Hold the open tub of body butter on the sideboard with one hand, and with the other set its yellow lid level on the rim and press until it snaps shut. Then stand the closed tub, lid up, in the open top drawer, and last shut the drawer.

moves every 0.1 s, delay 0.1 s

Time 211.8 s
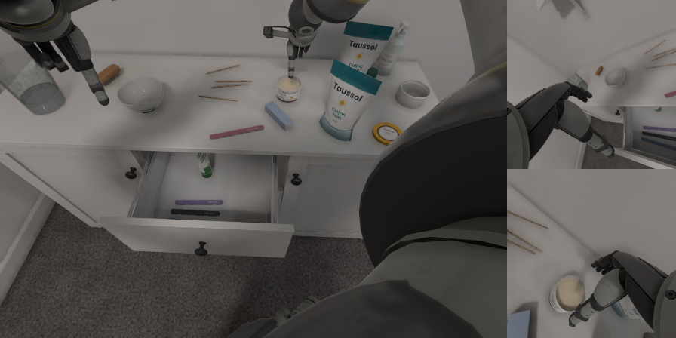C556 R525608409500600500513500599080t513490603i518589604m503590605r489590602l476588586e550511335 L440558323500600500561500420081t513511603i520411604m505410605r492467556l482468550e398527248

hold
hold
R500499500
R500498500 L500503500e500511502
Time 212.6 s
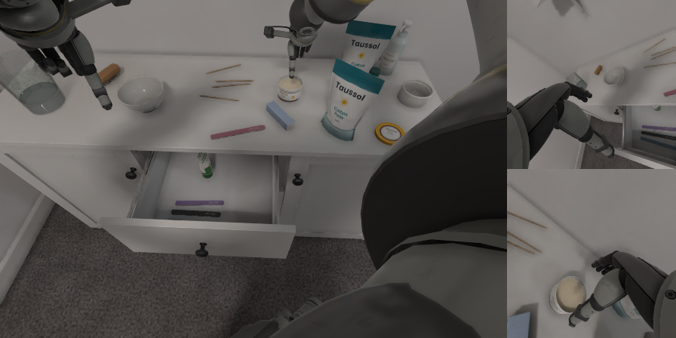C556 R526606407500600500513500599080t513490603i518589604m503590605r489590602l476588586e553509334 L441559321501600499561499420081t513511603i520411604m505410605r492467556l482468550e399535249

Re510501502 L500516500e499542515
Re510502502 L500516500e501543516
Re509503501 L500516499e501540516
R500500500e508504501 L500514499e497527514
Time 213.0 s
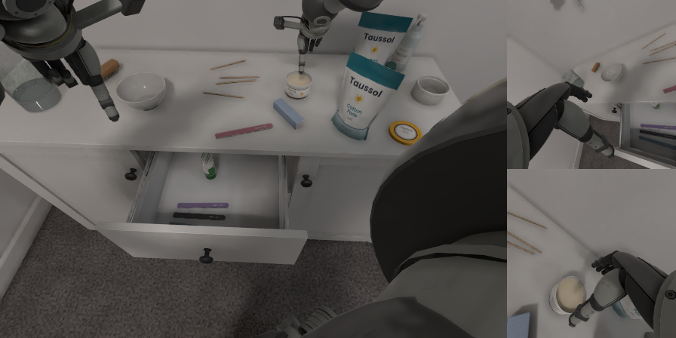C556 R530598401500600500513500599080t513490603i518589604m503590605r489590602l476588586e561502329 L446559315501600499561499421081t513511603i520411604m505410605r492467556l482468550e404546249

R500500500e506504501 L501511500e493511511
R500500500e505503500 L501507499e492501507
R500501500 L501504499501500501500e493498504
L501501499e496497502
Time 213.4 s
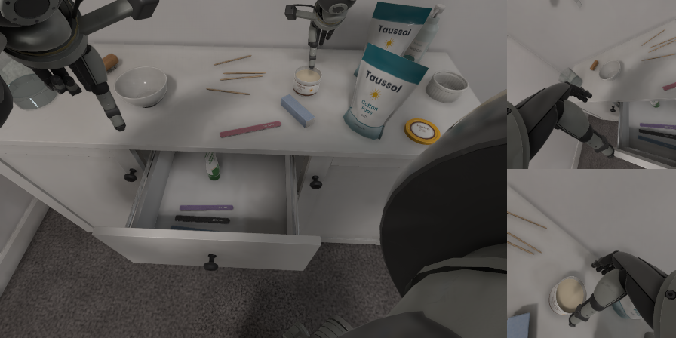C556 R535591395500600500513500599080t513490603i518589604m503590605r489590602l476588586e569496324 L450557309501600499561499421081t513511603i520411604m505410605r491467556l482468550e405546248

R501501500 L500500499
hold
hold
L500501501
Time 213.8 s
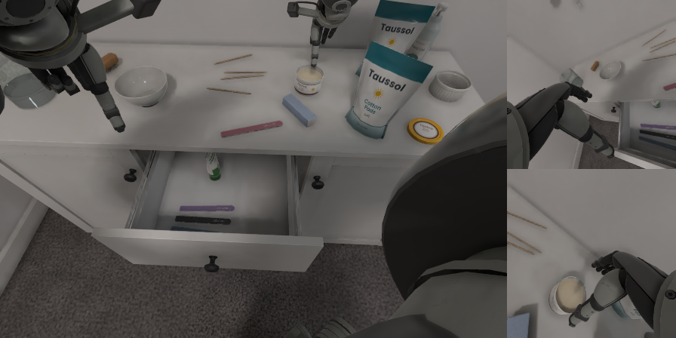C556 R535590395500600500513500599080t513490603i518589604m503590605r489590602l476588586e570496323 L451556308500600500561500421081t513511603i520411604m505410605r492467556l482468550e405544248

hold
R500504500
R499509500
R499520500
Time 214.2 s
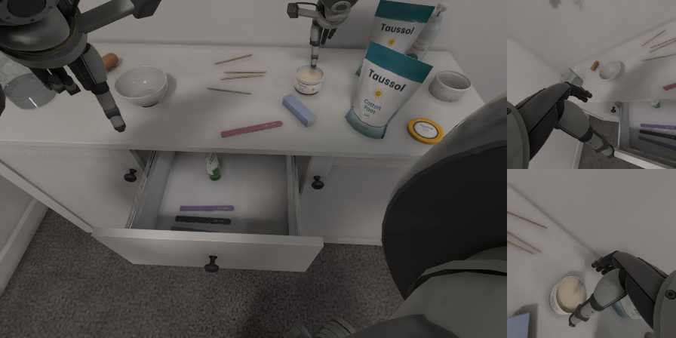C556 R535591395500600500513500599080t513490603i518589604m503590605r489590602l476588586e569496324 L451556309500600500561500421081t513511603i520411604m505410605r492467556l482468550e405544248

R498529500
R499535500
R499535500
R500527500
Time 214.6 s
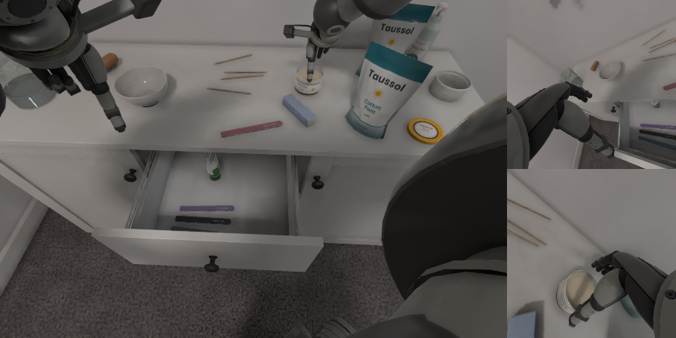C556 R535602395500600500513500599080t513490603i518589604m503590605r489590602l476588586e567503327 L451556309500600500561500420081t513511603i520411604m505410605r492467556l482468550e405544248

R500515500
R500507500
R500504499m500499500r500499500
Rm500496500r500496500l500497502
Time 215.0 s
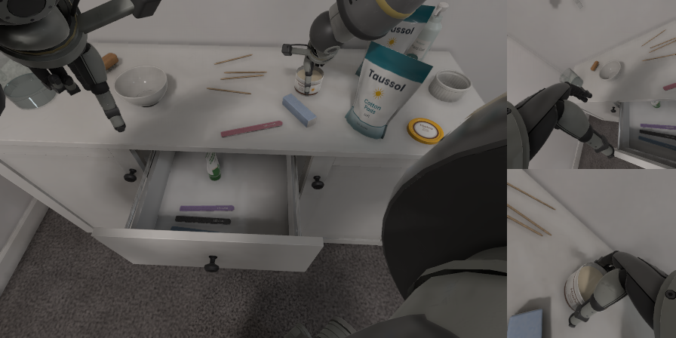C556 R534610395500600500513500599080t512489603i518590604m503590605r489590602l476588586e566509329 L451556309500600500561500420081t513511603i520411604m505410605r492467556l482468550e405544248

R500503500m500495500r500495500
Rm500495500r500495500l500497502
Rm500495500r500495500l500496502
R500501500m500495500r500495500
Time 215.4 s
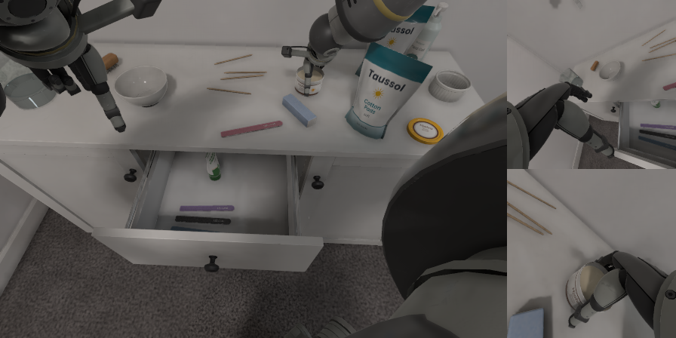C556 R534611395500600500513500599080t512488603i518590604m503585605r490585602l476585587e566510329 L451556309500600500561500420081t513511603i520411604m505410605r492467556l482468550e405544248

Rm500495500r500495500l500497502
Rm500495500r500495500
Rm500495500r500495500l501497501
Rt500508502i500496501m500499500r500501500l500499500
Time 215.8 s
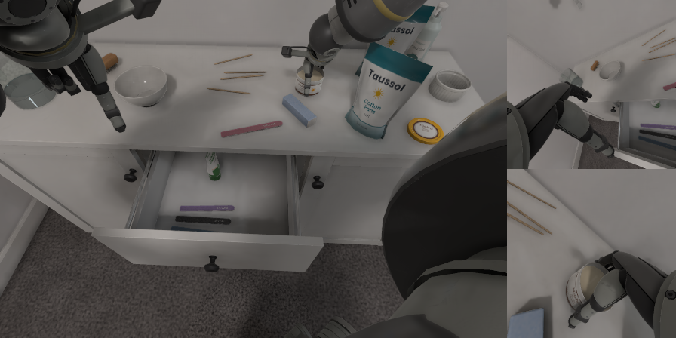C556 R534611395500600500513500599080t512488603i518590604m503580605r490579602l476581590e566510329 L451556309500600500561500420081t513511603i520411604m505410605r492467556l482468550e405544248

R500498500t500518504i500491503m500497500
R500493500t500526504i500488503m500495500e498493499
R500485500t500521503m500492500
R499478500500500500500t500521502i499485503m500487499r500498500l500502499
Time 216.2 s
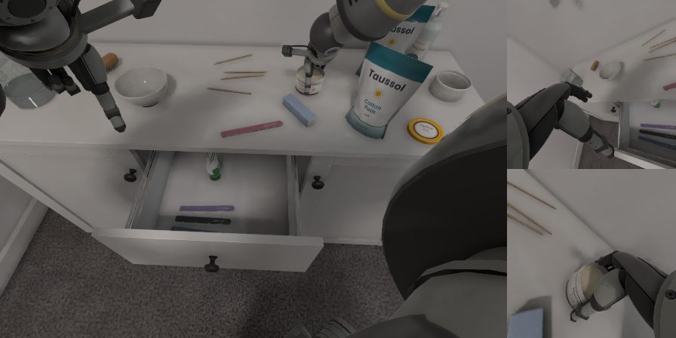C556 R535610394500600500513500599075t512496605i518587605m503580605r490579602l477577591e566508329 L451556309500600500561500421081t513511603i520411604m505410605r492467556l482468550e405544248

R500479500m500486499r500497500l500501500
R500485500r500497500
R500492500
hold
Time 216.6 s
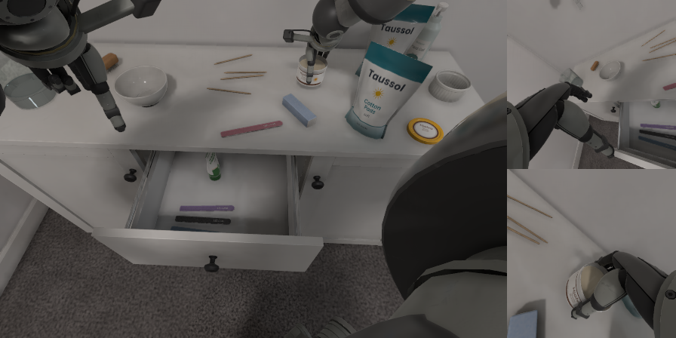C556 R534602395500600500513500599072t513498605i518584606m503579606r490577602l477577591e567503327 L451556309500600500561500420081t513511603i520411604m505410605r492467556l482468550e405544248

hold
hold
R495498498500499500500
R489495494500498500500
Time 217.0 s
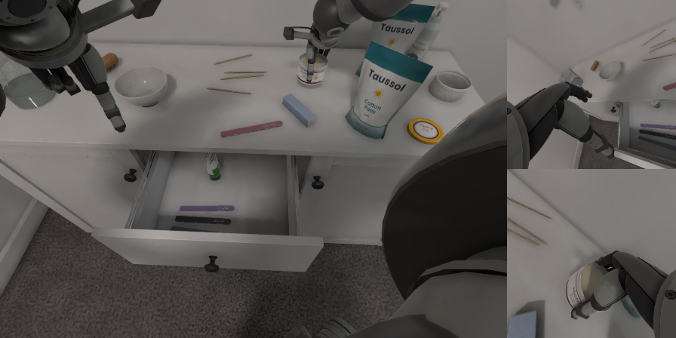C556 R534601394500600500513500599071t513497605i518584606m503579606r489577602l477578591e567502327 L451556309500600500561500420081t513511603i520411604m505410605r492467556l482468550e405544248

R480493489500496500500
R470492483500494500500
R462493479500492500500e486491501
R456495476500490500500e481491502
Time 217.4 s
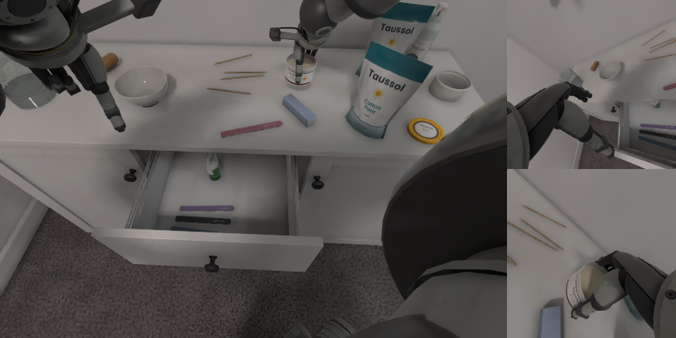C556 R524598389500600500506500600071t513497605i518584606m503579606r489577602l477578591e565500327 L451556309500600500561500420081t513511603i520411604m505410605r492467556l482468550e405544248

R454497474500489500500e481495503
R454499474499489500500e488503504
R454501474499489500500e491511506
R454501474500489500500e490511506
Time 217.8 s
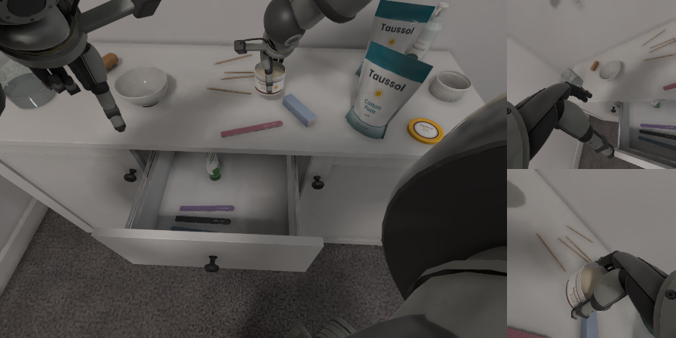C556 R504597377500600500489500599071t513497605i518584606m503579606r489577602l477578591e558498328 L451556309500600500561500420081t513511603i520411604m505410605r492467556l482468550e405544248

R454501474500488500500e487513507
R454500475500488500500t499518502i499489502m501487499e485514507
R454500475500489500500e485517507
R454500474500489501500e484521507
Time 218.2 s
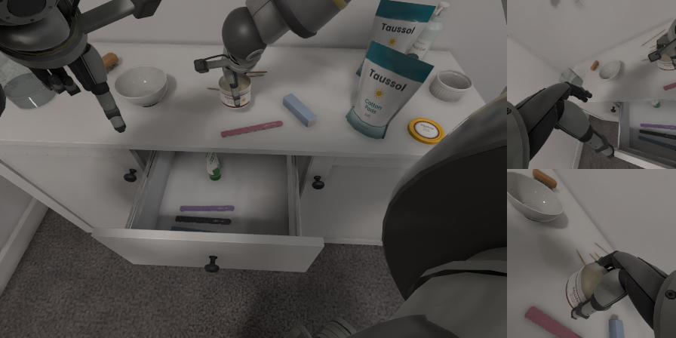C556 R483598366501600500472500596072t512497605i517584606m503579606r489577602l477578591e552504331 L451556308500600500561500421081t513511603i520411604m505410605r492467556l482468550e405544248

R456505475500489501500e480522507
R459512477500489500500e477524506
R469522483500492500500i500491502e478524504
R482527490500496501500e481522503
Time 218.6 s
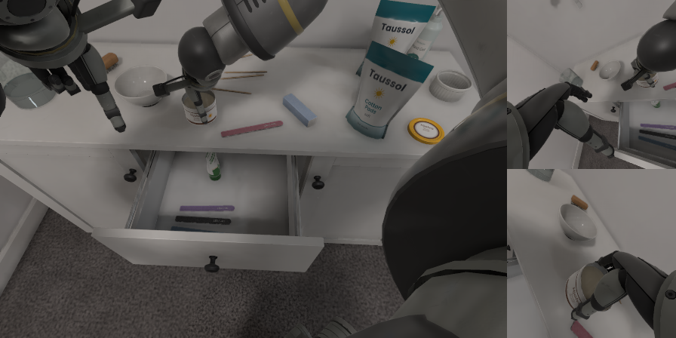C556 R465602355501600500457500590072t512496605i517583606m503579606r489577602l477578591e544514333 L451556308500600500561500420081t513511603i520411604m505410605r492467556l482468550e405544248

R492524495500498501500
R498517499
R500508500
R501503500t500514502i499492502m501490500
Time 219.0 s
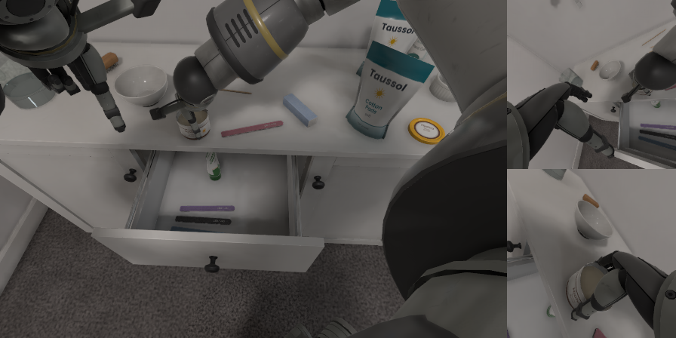C556 R461610353500600500454500589073t512496605i518584606m503579606r489577602l477578591e538521334 L451555308500600500561500421081t513511603i520411604m505410605r492467556l482468550e405544248

Rt500505501i500497501m500497500
Rt500499500i500499500m500501500r500501500
R501503500i500499500l500501500
Rm500501500r500502500
Rt500502501i500501500m500501500r500502500l500502499
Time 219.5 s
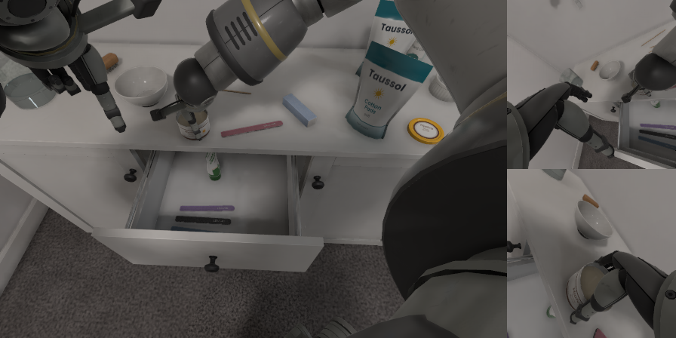C556 R461611353500600500454499589079t512492604i518586605m503581606r489578602l477578591e537521335 L451556308500600500561500420081t513511603i520411604m505410605r492467556l482468550e405544248

Rt500501500i500502499m500503500r500504500l500504498
Rt501499500m500507500r500507500l500506497 L500500500
Rt501499500i499500500m500508500r500507500
Rt501499500r500506500l499509496
Rr500505500
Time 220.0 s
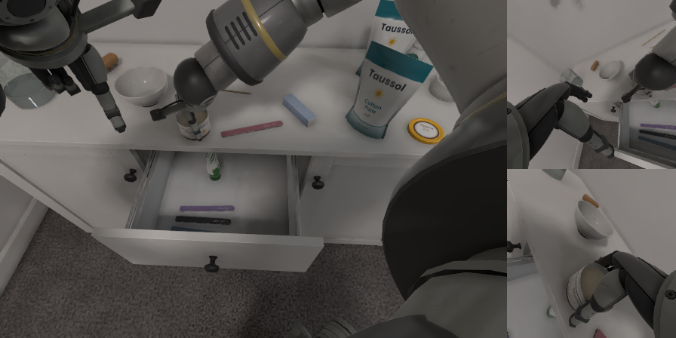C556 R461611353500600500454500589080t512489603i518589604m503587606r489585602l478580590e537521335 L451556308500600500561500420081t513511603i520411604m505410605r492467556l482468550e405544248

Rt501501500
hold
Ri499499501
Rt501501501
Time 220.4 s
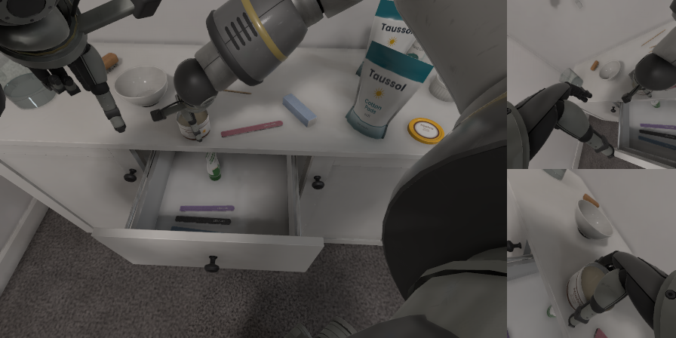C556 R461611353500600500454500589080t513489603i518590604m503590606r489590602l477587586e537522334 L451556308500600500561500420081t513511603i520411604m505410605r492467556l482468550e405544248

Rt500501501
hold
Rt499501500i501500500
hold
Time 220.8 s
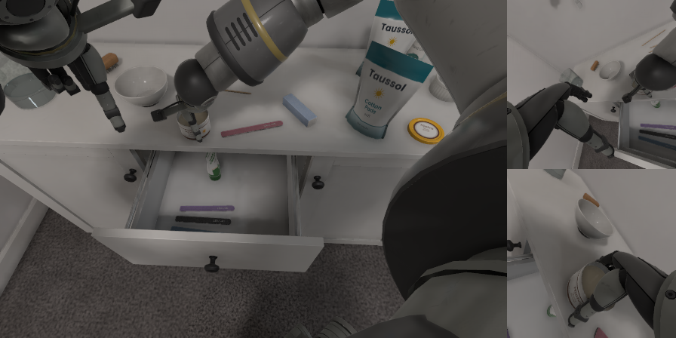C556 R461611353500600500454500589080t513489603i517590604m503590606r489590602l477587586e537522334 L451555308500600500561500420081t513511603i520411604m505410605r492467556l482468550e405544248

hold
Rt500502501
R500499500i500498501
R500493500 L500501501e498497498
R501485500t500502501 L499502502501500499500e496495496
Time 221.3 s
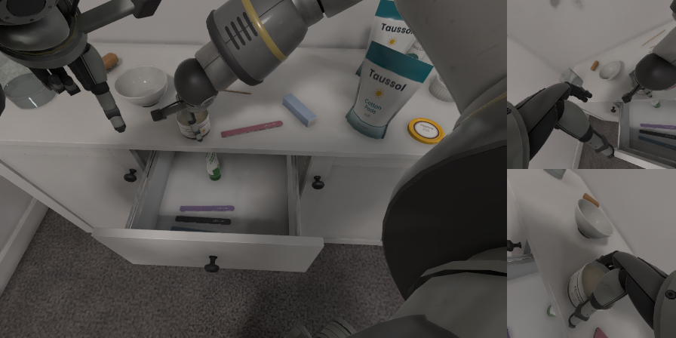C556 R461611353500600500454500589080t513489603i518590604m503590606r489590602l477587586e537521334 L451556308500600500561500420081t513511603i520411604m505410605r492467556l482468550e405544248

R501470500 L499504502502500498500e494496494
R505461498500499500500t500499500e518480498 L498508504503499497500e493499493
R520466493500496499500i500501500e534485497 L497510506504499495500e492499491
R537478488499493500500 L497512507505499494500e491500489
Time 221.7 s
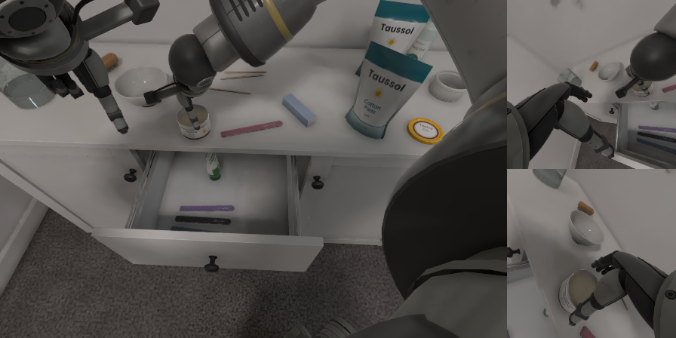C556 R462599353500600500454500589080t513491604i518588604m503590606r489590602l477587586e542515334 L451558310503600503561500421081t513511603i520411604m505410605r492467556l482468550e403542246

R546491486500491500500 L497514508506500494500e492506489
R550501484500491500500 L497516509507500493500e494514489
R550506484499491500500 L496517509506499493500
R550506484500491500500 L497516509506499493500
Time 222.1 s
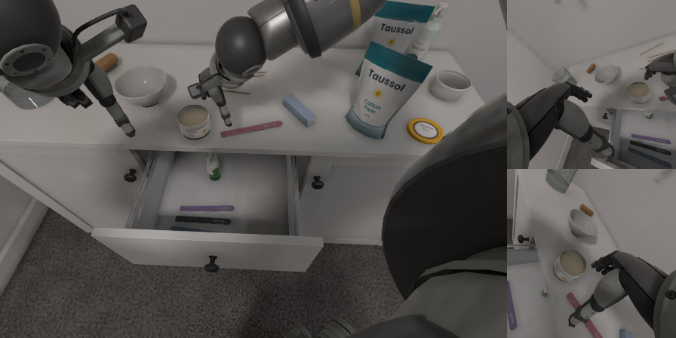C556 R481594347500600500444500583080t513489603i518588605m503590606r489590602l477587586e566514330 L449564314513599511562501421081t513511603i520411604m505410605r492467556l482468550e399545241

R551505483500490499500 L497516509507499493500
R551505483500490499500 L496517509507499493500e500523487
R551506484499491500500 L496517510507499493500e501523487
R551506483499491500500 L497517509507499492500
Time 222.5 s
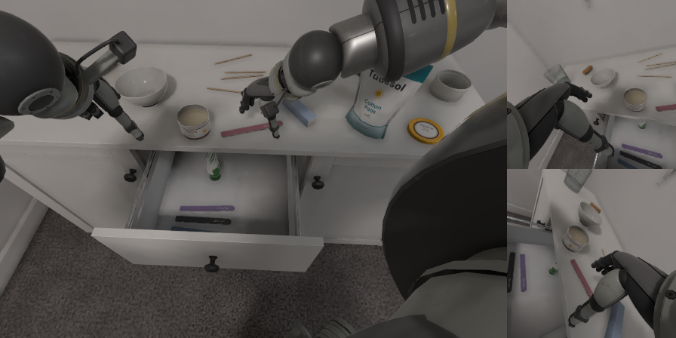C556 R504596340500600500432500573080t513489603i518588605m503590606r489590602l477587586e593522317 L448571318523595521563502422081t513511603i520411604m505410605r492467556l482468550e399554236

R550506483500491500500e551554429 L497517509506499492500
R550506484500491499500 L497517509506500493500
R552506484500491499500 L497517510507500493500
R552505485500491500500 L497517510507499493500
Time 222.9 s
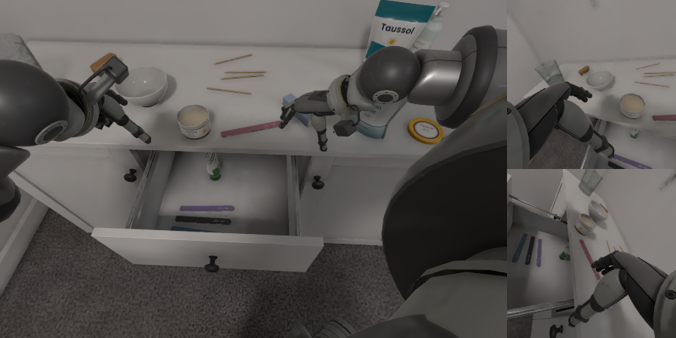C556 R526599333500600500423500564080t513489603i518588605m503590606r489590602l477587586e616543288 L447578322533589530564503423081t513511603i520411604m505410605r492467556l482468550e399562231

R552505485500491499500 L498517509506499493500
R552505486500492499500 L498518510506499493500
R552504487500493499500 L498518510507499493500
R552503487500494500500 L499518510507499493500
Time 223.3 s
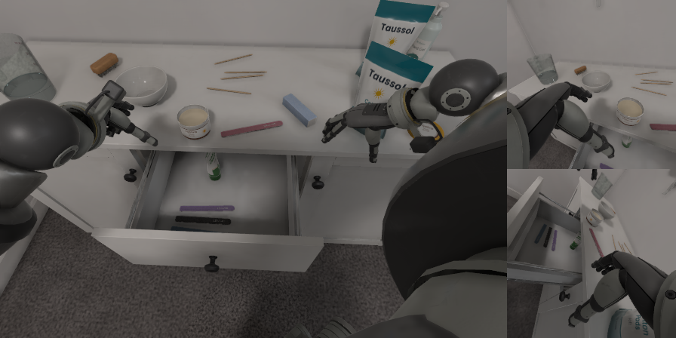C556 R549601326500600500415500553080t513489603i518588605m503590606r489590602l477587586e623546260 L446586327542582539565503424081t513511603i520411604m505410605r492467556l482468550e401569227

R552503489500495500500 L499518510507499493500e506513492
R553502491 L500519510507499493500
R553499496500501499500 L500519510506499493500
R551497503500504499500e498498485 L501519511506499492500
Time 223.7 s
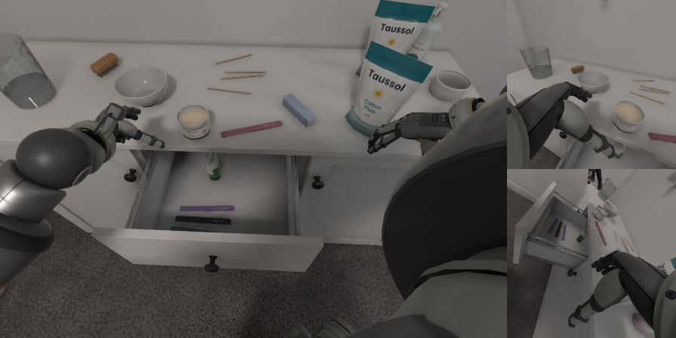C556 R572602322500600500412500548080t513489603i518588605m503590606r489590602l477587586e623545242 L446594332549572548566504425081t513511603i520411604m505410605r492467556l482468550e404576223

R547496517500506500500e500500502 L502519511507499492500
R541497530500508500500e502501518 L503520511507499493500
R532498541500508499500e503501531 L504519511506500494500
R525498546500507499500e503500539 L505518510505500494500
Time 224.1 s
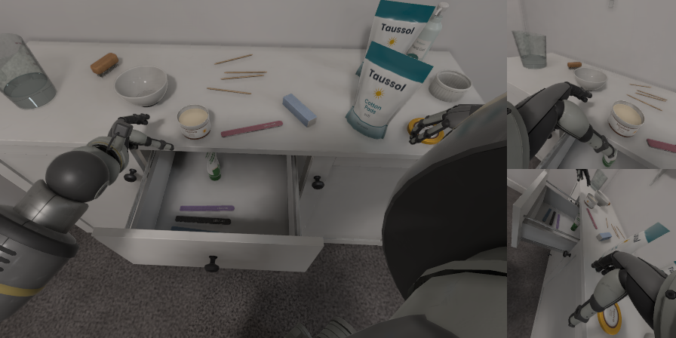C556 R593600328500600500417500555080t513489603i518588605m503590606r489590602l477587586e623545242 L447601337557561555568504427081t513511603i520411604m505410605r492467556l482468550e410583222

R518498547500506500500 L505515509504499495500
R514499544500506500500 L505511506503499497500
R509500533500504499500 L504509504502499498500
R505500521501503499500 L502505503
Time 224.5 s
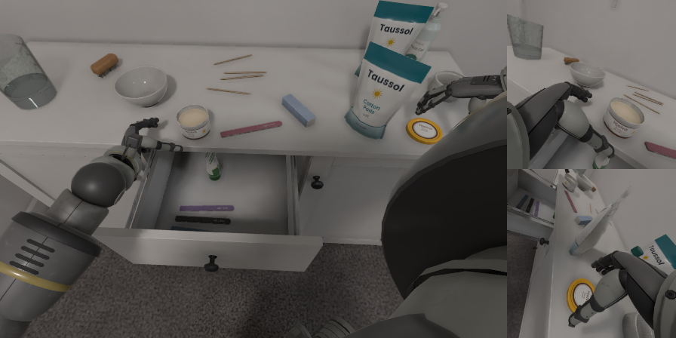C556 R601600349500600499423500563080t513489603i518588605m503590606r489590602l477587586e623546260 L449608341560553559568504427081t513511603i520411604m505410605r492467556l482468550e415588223

R503500509 L502501501501500499500
R501500502500500500500
hold
hold
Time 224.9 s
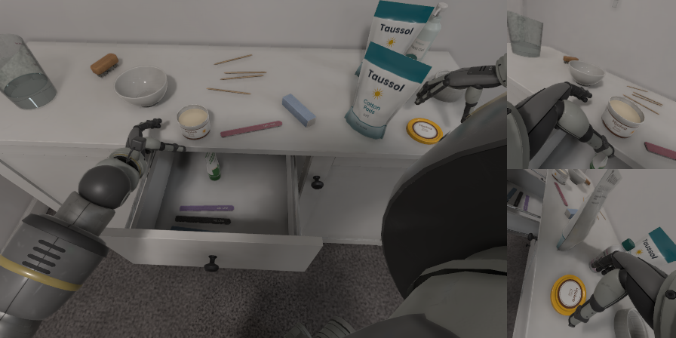C556 R603600354500600500424500565080t513489603i518588605m503590606r489590602l477587586e623546265 L450609342561551560569504427081t513511603i520411604m505410605r492467556l482468550e417589223

R500504499 L502501502
R501509499 L506502506
R501517500 L512505512
R500523500 L517506516
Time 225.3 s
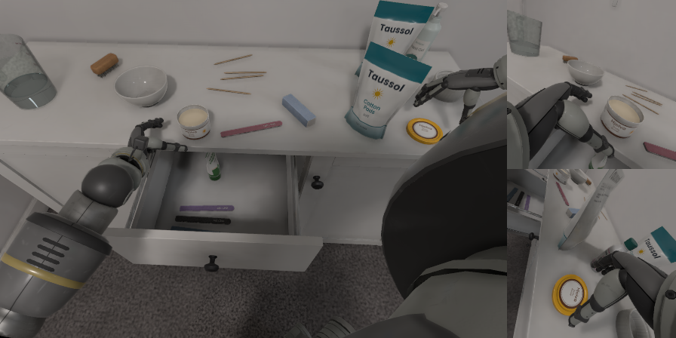C556 R603602354500600500424501565080t513489603i518588605m503590606r489590602l477587586e623546265 L451610343561551560569504427081t513511603i520411604m505410605r492467556l482468550e418590224

R500526500e498505504 L519507518
R500525499 L518507517
R500517499 L512505512
R500509500 L506501506
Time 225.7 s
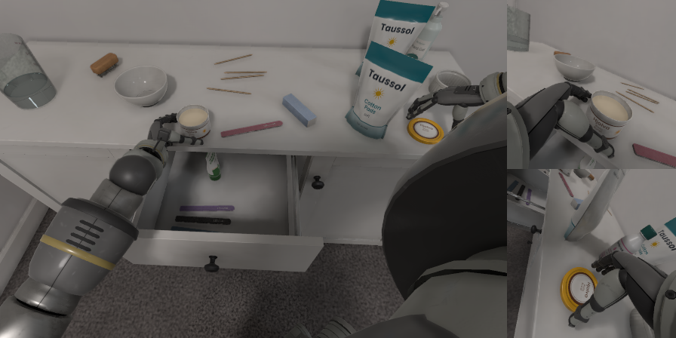C556 R603612353500600500424501565080t513489603i518588605m503590606r489590602l477587586e622549266 L459613350561552560569504427081t513511603i520411604m505410605r492467556l482468550e427591231

R500504500 L503501503
R500502500t500506502i500498501m500498500r500499500l500498501 Lt500498500i500504501m500502500
R500502500t500509502i500495501m500495500r500495500l500496502 L501501501t500495501i500508501m500505500e498497503
R500502500t500508501l500496502 L501501501m500505500e498497502
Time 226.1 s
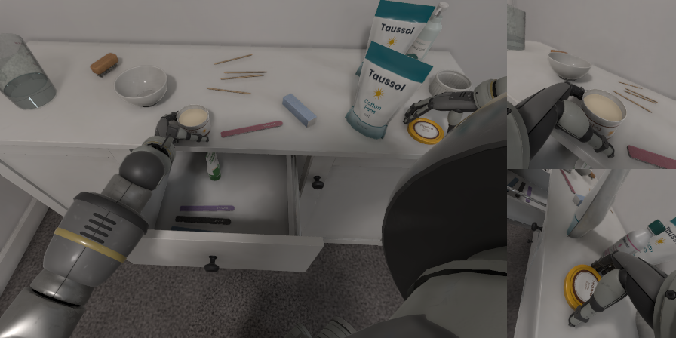C556 R603615354500600500424500565080t513490603i518588605m503590606r489590602l477586587e621550266 L461613352561552560569504427081t513510603i520412605m505411605r492467556l482468550e429591233

R500502500500501500500t500501500i499500500m500495500r500496500l500495502 Lt500494501i500505500m500505500e500499501
Ri500501500m500495500r500496500l500495502 Lt500493501i500505500m500505500
Rm500495500r500495500l500495502 Lt500494500i500505500m500505500
Rm500494500l499495501 Lt500495500i500505500m500505500
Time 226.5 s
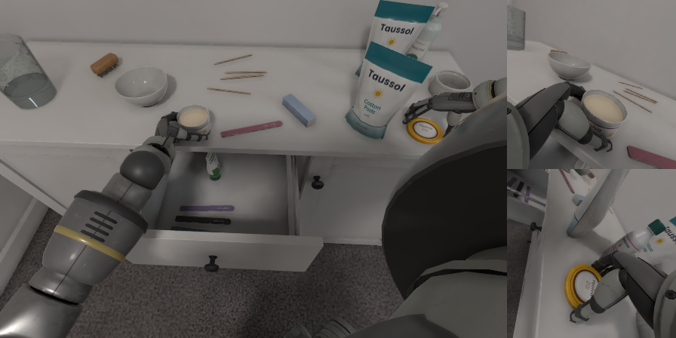C556 R603615354500600500424500566080t513493604i517588605m503587605r489584602l478577591e621550266 L461613353561552560569504427072t513503605i520420605m505417605r492467556l482468550e428591234

Rt500506502i500497501m500498501r500499500l499505498 Lt500501500i500499500m500505500
Rt500516502i500493502m500497501l499508497 Lm500505500
R501500500t500525502i499489503m500494501 Lm500501500
R501498500t500526501i499487503m500492501 Lt500488501i500506501m500503500r500500499l500500499
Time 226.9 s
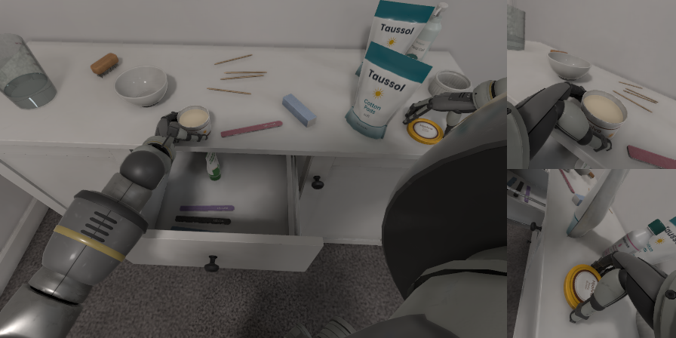C556 R603615354500600500425500566079t513494605i518587605m503586605r489581602l476578590e621550266 L461613353561552560569504427070t513504604i520420605m505423605r492467556l482468550e428591234

R500494500r500496500 Lt501478501i500511501m500506500r500500497l500500498
R499488500t500523501i500486503 Lt501472499i499514500m500511499l501500498
R500484500m501491500 Lt501475499l501500498
R500486500 Lm500512499r500500497l501500498
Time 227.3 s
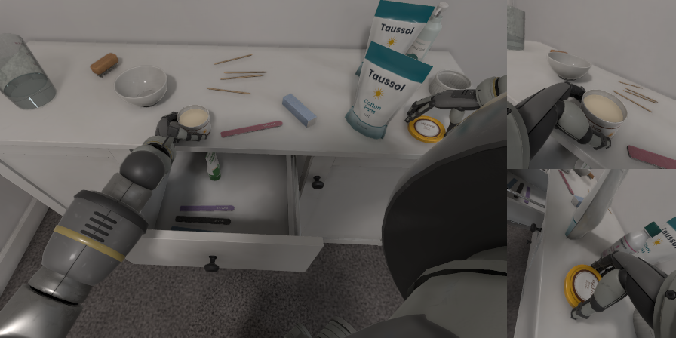C556 R603612354500600500425500566077t513497605i518586605m503586605r489581602l476582589e622549265 L461613353561552560569504427066t513500605i520422606m505422605r492467554l482467549e428590234

R500490500 Ll500500498
Ll500500498
Lr500500498l500500498
hold
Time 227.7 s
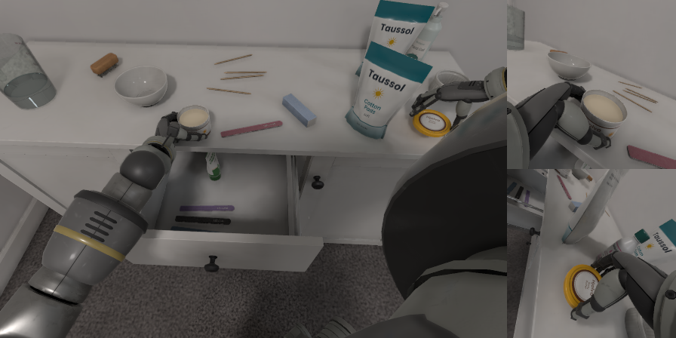C556 R603608354500600500425500566077t513496605i518586605m503585605r489580602l476582589e622548265 L461613353561552560569504427065t513500605i520422605m505423605r492467551l483467546e428590234

Lr500500498l500499498
hold
R498499495500499500500
R496498489 Lt500476499r500499499l500499499
R494498477500499500500
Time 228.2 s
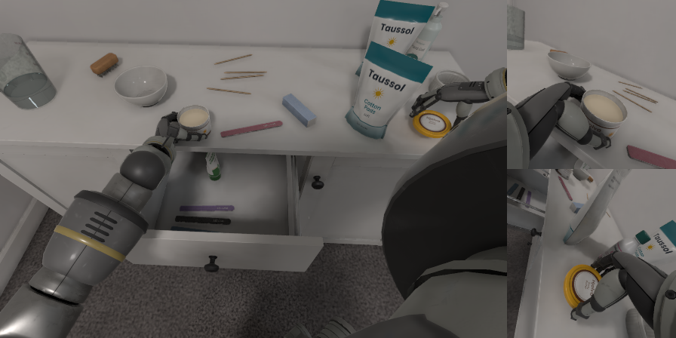C556 R603608352500600500424500565077t513496605i518586605m503585605r489580602l476582589e622548264 L461613353561552560569504427065t513500605i520422605m505423605r492467549l482466544e428591234

R491498467500498500500e503497469
R486496459500497500500e503493462
R481495454500497500500e501492458 Lr500499499l500499499
R476495455500497501500e499492460
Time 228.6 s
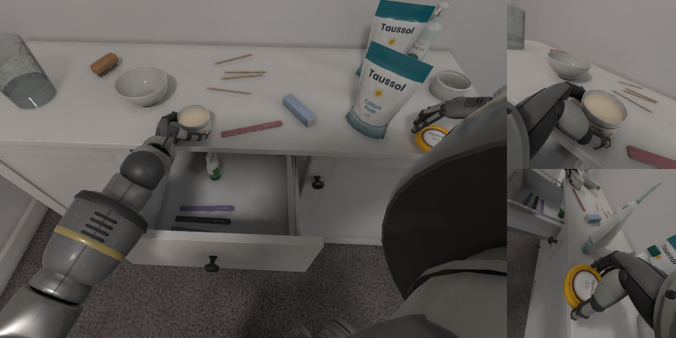C556 R598606337501600500422500562077t513496605i518586605m503585605r489580602l476582589e624547251 L461613353561552560569504427065t512500605i520422605m505423605r492466548l482465543e428591234

R469496460500496501500e497494467
R460497472500496500500i498488502r501498501
R453497483499496500500 Lr499499499
R450497496499499500500
